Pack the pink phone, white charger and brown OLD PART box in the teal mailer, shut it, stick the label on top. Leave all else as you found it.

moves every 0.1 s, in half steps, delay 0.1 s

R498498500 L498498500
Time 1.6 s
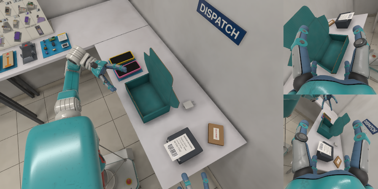C559 R521636252470521593595503530126t500427623i572500623m500572623r428500623e516688174 L465643357585538463472472408126t500573623i573500623m500427623r427500623e383679404

R498494500 L498494500
R498486500e497486493 L498486500e508496500
R498476500e494472489 L498476500e512490501
R496468499e492464488 L496468499500500498500e510480500
R496460499e494458490 L496460499e510472500
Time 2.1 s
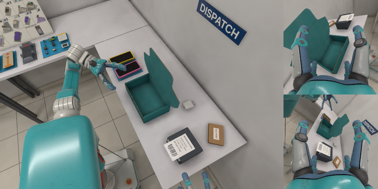C559 R521633252470521593595503530126t500427623i572500623m500572623r428500623e516685173 L465640357585537463472472408126t500573623i573500623m500427623r427500623e385678404

R498450498500500498500e495450493 L498452500e510460502
R498450498e495450495 L498450500e510456502
R498456500e493456496 L498456500e506462499
R498456500e493456496 L498456500e502462498
R498456500e493456496 L498456500e502460498
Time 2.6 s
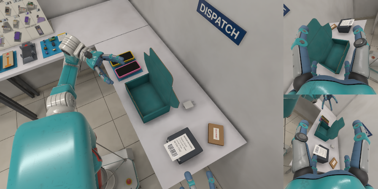C559 R521620251470522593595502530126t500427623i572500623m500572623r428500623e514672171 L464627357585537463472472408126t500573623i573500623m500427623r427500623e387668404

R500458500e493456496 L498456500e502460498
R500456500e493456496 L500456500e502460498
R498454500e495454497 L500456500e502460498
R498458500e495458497 L498458500e502462498
R500462500e495462497 L498460500e500464498
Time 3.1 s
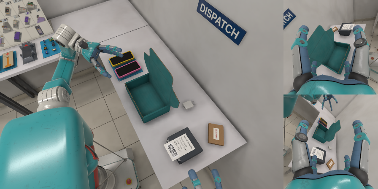C559 R520608251470522593595502530126t500427623i572500623m500572623r428500623e513659170 L464616357585537463472472408126t500573623i573500623m500427623r427500623e388656404

R500462500e494462499 L500460500e500464498
R498458500e494458499 L500458500e502462498
R498456500e495456497 L498456500e502460498
R498454500e497456497 L498454500e502460498
R500458500e496460499 L498458500e502464498
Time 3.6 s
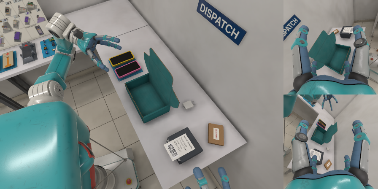C559 R521597251470522593595502530126t500427623i572500623m500572623r428500623e511647170 L464605357585537463472472408126t500573623i573500623m500427623r427500623e388646404

R500460500e496460499 L498460500e502464498
R500460500e497460497 L500460498e502464498
R498460500e497460497 L500460498e502464498
R498458500e497460497 L498458500e502464498
R500458500e496460499 L498460500e502464498
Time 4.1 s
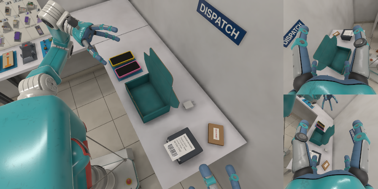C559 R521587252470522593595502530126t500427623i572500623m500572623r428500623e510636169 L465594357585537463472472408126t500573623i573500623m500427623r427500623e389635404

R500460500500500502500e496462499 L498460500e502464498
R498460500e497462497 L500458500e504462499
R498462500e497464497 L500462500e504466499
R500468498e495468497 L498470500e503474497
R500478500e493478494 L498478500e503484495
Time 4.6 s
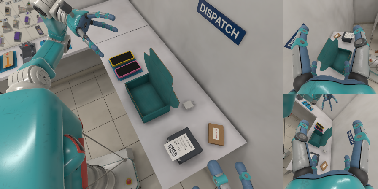C559 R521577252470522593595503530126t500427623i572500623m500572623r428500623e510625169 L465584357585537463472472408126t500573623i573500623m500427623r427500623e390625403

Le505494495
R498496500
hold
hold
hold
hold
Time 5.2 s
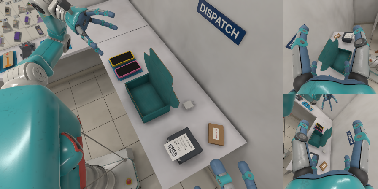C559 R521575252470522593595503530126t500427623i572500623m500572623r428500623e509622168 L465583357585537463472472408126t500573623i573500623m500427623r427500623e390624403

B500500504
B501500513
B503500527
R496496501 B504501540
L498498502 B505502549
R502498502 B506503558
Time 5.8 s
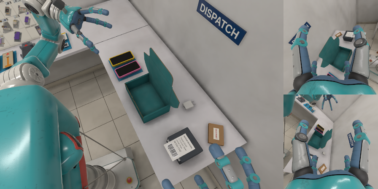C559 R522575259464521591593503537126t500427623i572500623m500572623r428500623e516622175 L459582360587537469478472407126t500573623i573500623m500427623r427500623e382624401

B507504564
B507506568
R500498502 L498498502 B508508570
B508510570
B507512566
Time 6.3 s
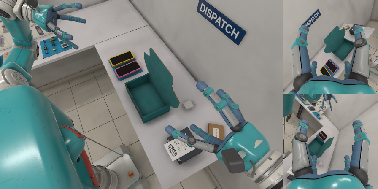C559 R523575288442522578580503559126t500427623i572500623m500572623r428500623e538622205 L435583369592537492503472404126t500573623i573500623m500427623r427500623e351624389

B507514563
B508516561
B508518556
L502498502 B507520548
B507521539
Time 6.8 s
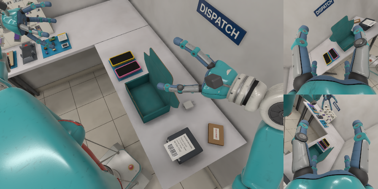C559 R517575313425522562564503577126t500427623i572500623m500572623r428500623e553622239 L413583372592537514525472407126t500573623i573500623m500427623r427500623e324624369

B507523529
B506524517
R500498498 L502498500 B505524506
hold
L497496495500500500500
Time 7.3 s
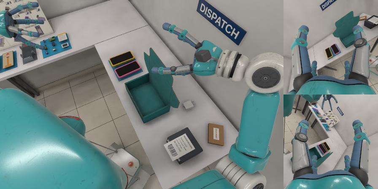C559 R513575327418522552554503584126t500427623i572500623m500572623r428500623e556622254 L402583372589537525537472411126t500573623i573500623m500427623r427500623e316624360

hold
hold
L500496498
hold
hold
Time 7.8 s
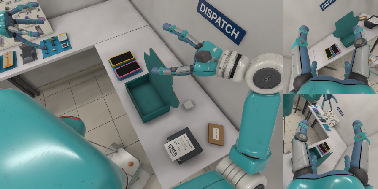C559 R513575326418522553554503584126t500427623i572500623m500572623r428500623e556622254 L402583372589537525537472411126t500573623i573500623m500427623r427500623e316624360

hold
L512514513496502501500 B500500500
L527532528489506504500
L537548539485506505500
L547558547485504505500
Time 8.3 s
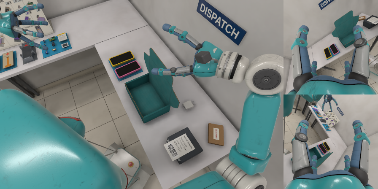C559 R512575326418522553554503584126t500427623i572500623m500572623r428500623e556622254 L405586374589540522535469412126t500573623i573500623m500427623r427500623e317625360

L554566553482502506500
L555568551484498507500
L554568544484494507500
L554570542486492507500
L555572540486488507500
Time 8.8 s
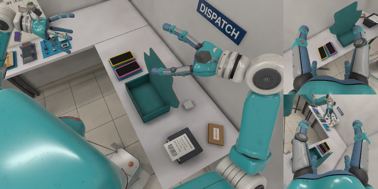C559 R513575326418522553555503584126t500427623i572500623m500572623r428500623e556622254 L418603387587547515536458417126t500573623i573500623m500427623r427500623e322628363

L554574536486484507500
L555576530487482505500e543532511
L555576528489482506500e547538508
L556578526490480506500e550538507
L556578524491478504500e551540503
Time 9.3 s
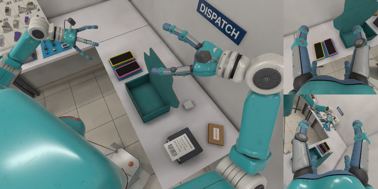C559 R513575326418522553555503584126t500427623i572500623m500572623r428500623e556622254 L433625398582555519549451428126t500573623i573500623m500427623r427500623e333635367

L557578520491476504500e556544498
L555578520491478504500
L555580520491480504500
L555580522491480502500
L555578522493482503500
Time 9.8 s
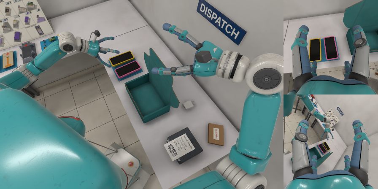C559 R513575326418522553554503584126t500427623i572500623m500572623r428500623e556622254 L450650406573561530566447446126t500573623i573500623m500427623r427500623e348646367

L553574520493484503500
L540556515496488501500
L526536512498492500500
L513520505
L506508501
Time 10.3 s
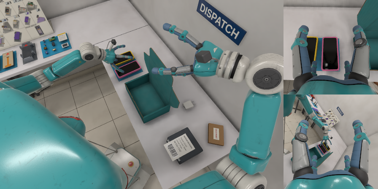C559 R513575326418522553554503584126t500427623i572500623m500572623r428500623e556622254 L462668411568564536573446458126t500573623i573500623m500427623r427500623e362653364

L502502500
hold
hold
hold
hold
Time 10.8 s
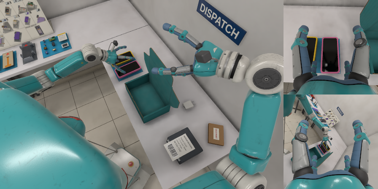C559 R513575326418522553554503584126t500427623i572500623m500572623r428500623e556622254 L463670411568564536573446458126t500573623i573500623m500427623r427500623e363653364

hold
L497494497
hold
hold
hold
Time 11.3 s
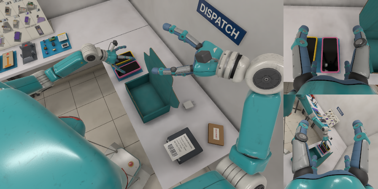C559 R513575326418522553554503584126t500427623i572500623m500572623r428500623e556622254 L463669411568564536573446458126t500573623i573500623m500427623r427500623e362653364

L511512506498500502500
L521526515
L529534518500498500500
L529538518
L523536515
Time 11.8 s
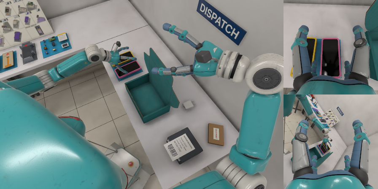C559 R513575326418522553554503584126t500427623i572500623m500572623r428500623e556622254 L467675414567565536574446459126t500573623i573500623m500427623r427500623e367654364

L514532511
L507526504
L502520500
hold
L498500498
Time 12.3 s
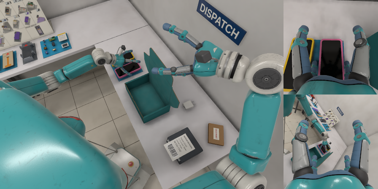C559 R513575326418522553554503584126t500427623i572500623m500572623r428500623e556622254 L471683417567565536574446459126t500573623i573500623m500427623r427500623e371655363

hold
hold
Lm500501499r501500499
Lm500506501r506500501
Lm500507501r507500501
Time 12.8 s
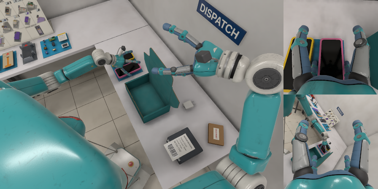C559 R513575326418522553554503584126t500427623i572500623m500572623r428500623e556622254 L471684416567565536574446459126t500573623i573500623m500427623r427500623e371655363

Lm500508502r508500502
Lm500508501r508500501
Lm500507501r508500501
Lm500506500r508500501
Lm500507500r509500501
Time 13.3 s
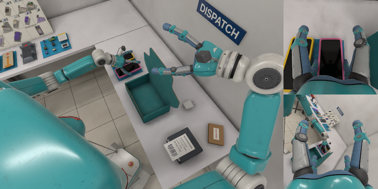C559 R513575326418522553554503584126t500427623i572500623m500572623r428500623e556622254 L471684416567565536574446459122t500573623i573500623m500438624r437500624e371655363

Lm500508500r510500501
Lr510500501
hold
Lr508500501
hold
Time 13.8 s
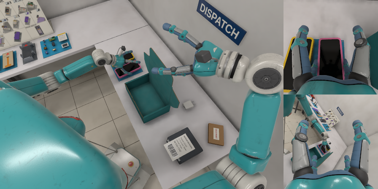C559 R513575326418522553554503584126t500427623i572500623m500572623r428500623e556622254 L471684416567565536574446459122t500573623i573500623m500438623r439500624e371655363

hold
hold
hold
hold
L500484498
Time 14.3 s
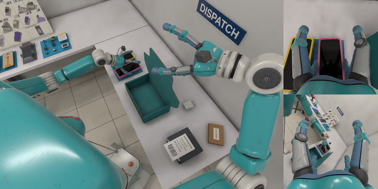C559 R513575326418522553554503584126t500427623i572500623m500572623r428500623e556622254 L471684416567565536574446459122t500573623i573500623m500438623r439500624e371655363

L498472498
L498462498500510500500e495488513
L499456494500524500500e493478521
L501458486500532500500e490472527
L503462476500536500500
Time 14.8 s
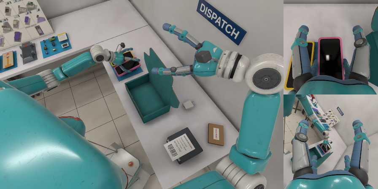C559 R513575326418522553554503584126t500427623i572500623m500572623r428500623e556622254 L471678416569564532571446455122t500573623i573500623m500438623r439500624e370652365

L504460462500538500500
L502454451500538500500
L501452437500538500500
L499450428500538500500
L497446418500540500500
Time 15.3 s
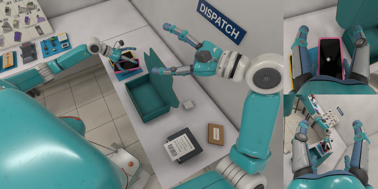C559 R513575326418522553554503584126t500427623i572500623m500572623r428500623e556622254 L472667405576564505550446433122t500573623i573500623m500438623r439500624e367646371

L496448413500538502500
L501454410500538502500
L506464413500538500500e520496502
L515476419500538500500
L526488426500538500500
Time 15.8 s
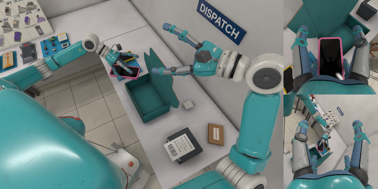C559 R513575326418522553554503584126t500427623i572500623m500572623r428500623e556622254 L473655381573565478523446419122t500573623i573500623m500438623r439500624e368642373

L535500434500538500500
L542510439500538500500
L546518447500538500500
L549522451500538500500
L553526454500538500500
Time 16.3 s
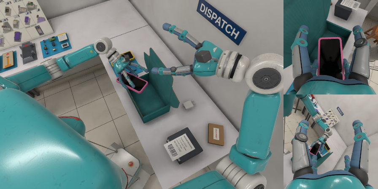C559 R513575326418522553554503584126t500427623i572500623m500572623r428500623e556622254 L483657363560565453493446416122t500573623i573500623m500438623r439500624e383641372

L552528458500536500500
L544524467500532500500
L536518475500524500500
L522512484502516500500
L510504492502508500500
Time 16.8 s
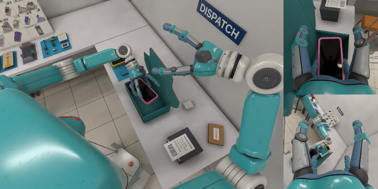C559 R513575326418522553554503584126t500427623i572500623m500572623r428500623e556622254 L495664353544564437469445422122t500573623i573500623m500438623r439500624e403638367

L503498497
hold
hold
hold
hold
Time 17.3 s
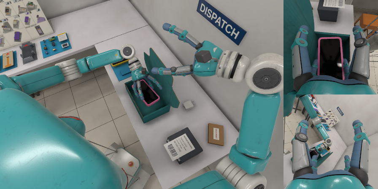C559 R513575326418522553554503584126t500427623i572500623m500572623r428500623e556622254 L497665352540565435465445424122t500573623i573500623m500438623r439500624e406637366

L498498500
hold
hold
hold
L502514509
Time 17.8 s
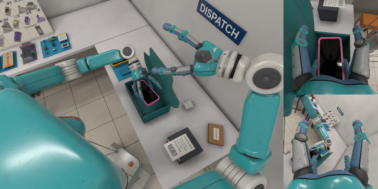C559 R513575326418522553554503584126t500427623i572500623m500572623r428500623e556622254 L497665352540565435465445424122t500573623i573500623m500438623r439500624e406637366

L507534516
L506550511
L502558502500498498500
L498560498
L498552498
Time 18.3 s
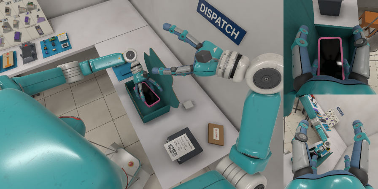C559 R513575326418521553554503584126t500427623i572500623m500572623r428500623e556622254 L498674355540565435465445424122t500573623i573500623m500438623r439500624e408639364

L500538500
L498524500
L498508500
hold
L500496498
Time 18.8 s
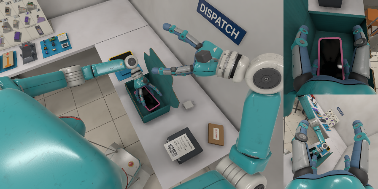C559 R513575326418522553554503584126t500427623i572500623m500572623r428500623e556622254 L498686354541564436465446424122t500573623i573500623m500438623r439500624e410641361

hold
R498500498t500504500i496500500m500496500r504500500 Lm500506501r506500501
R502520498495498497500t500512500i488500500m500488500r512500500 Lm500502500r502500500
R506544501488494491500 L498494500t500501500m500499500r499500500
R511566504480490488500t500510499i490500499m500490499r510500499 L498492500m500498500r498500500
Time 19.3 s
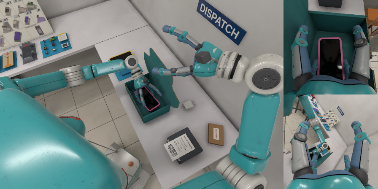C559 R513577326418523552554504584121t500433624i567500624m500567624r433500624e556622254 L498686354541564436465446423122t500573623i573500623m500437623r439500624e410641361

R518582504475490484500t500506499i490500499m500490499r510500499 Lm500498500r498500500
R525590505473490482500t500505500i489500500m500489500r511500500 L498494498
R532592505471488482500t500505500i488500500m500489500r511500500 L498492498m500495500r494500500
R538588506473488482500t500506500i495500500m500495500r505500500 L498484500t500499500m500493500r492500500
R541584509476490480500t500508500i495500500m500495500r505500500 L498470502
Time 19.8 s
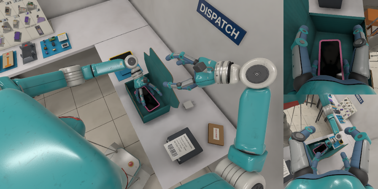C559 R519600328418545536547516587092t500445623i550500623m500550623r450500623e556623253 L498685354541564436465446423126t500574623i573500623m500433623r435500624e409641361

R545584510476490478500t500503500i499500500m500499500r501500500 L498448502r497500499e494492511
R547584510476490478500t500505501i485500499m500485499r515500499e503474513 L495428503e492488517
R547584510478490479500t500500501i499500500m500498500r502500500e508464512 L492412507
R549584511480490477500t500501500i499500500m500499500r501500500e502468519 L488408510r499500500
R546584514483490476500t500502499i505500500m500505500r495500500e493478533 L472428508500490498500
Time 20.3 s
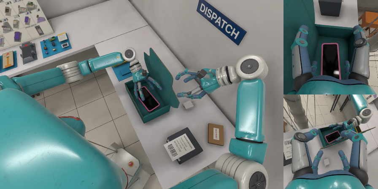C559 R532625331426566515543528586075t500452624i540500623m500540623r460500623e557618257 L497670356541565436466446423126t500573623i573500623m500427623r428500623e407638365

R541584517485488476500i503500500e488478538 L451454510501478496500
R533588519485488474500t500502500e483486543 L433474516501470496500
R528588520487490473500e477498548 L426480521498466498500
R520592523490488471500e471508549 L431480524498466498500
R511592525492488472500 L440478530498466500500
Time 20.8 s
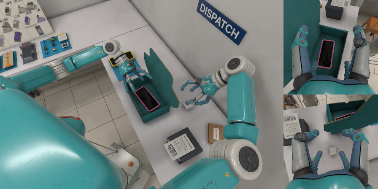C559 R544650336443582497540531586077t500454623i545500623m500545623r455500623e553614268 L484658360555564446481447417126t500573623i573500623m500427623r427500623e386642372

R502590527496486472500 L450476534496466501500
R496586526497486475500 L455474537496464501500
R494566519498490479500 L459474538498464500500
R493544513501494486500 L461472539498464500500
R494522507502496492500 L461474539498464502500
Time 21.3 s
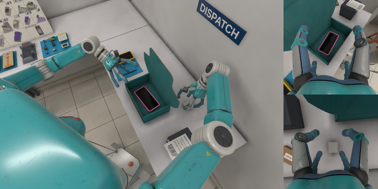C559 R545674343464592488537526589077t500455623i545500623m500545623r455500623e543618280 L471652370570563466509445417126t500573623i573500623m500427623r427500623e367643373

R498512502501498496500 L459478540500464502500
L454478541500464502500
R498498500 L451482539500466502500
R498496500 L454486531502474502500
L464490523502480502500
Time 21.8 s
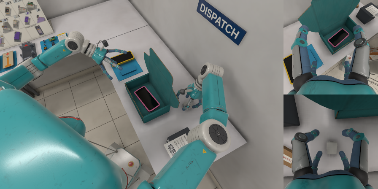C559 R545678344468594487536524590077t500455623i545500623m500545623r455500623e541619281 L459647382577563491537444426126t500573623i573500623m500427623r427500623e353640372

L477494513502488502500e483502492
L487496505502494502500e493504494
L494498501500498500500e497502497
hold
hold
